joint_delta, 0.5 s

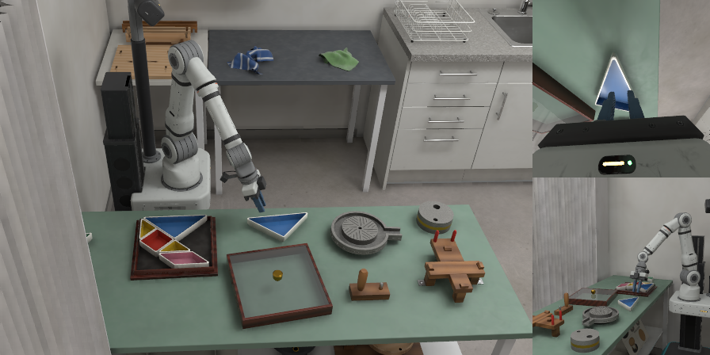R joints 53 5 132 29 29 -65, 355 -301 87, 36 -8 -93, 20 98 -1, 22. Torso joints 344. Base. Camera 211 -1860 1419, 8 79 -61, 100 -7 3

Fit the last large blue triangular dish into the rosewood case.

R468558450532545342500
